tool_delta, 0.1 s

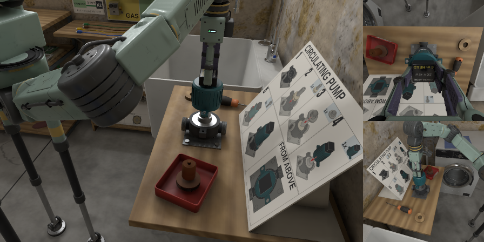R 78 310 629, 0 100 0, 14 0 99, 50. Base. Camera 511, 1 60 80, 100 -2 0

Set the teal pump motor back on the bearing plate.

R500500509500500500488 B500500500
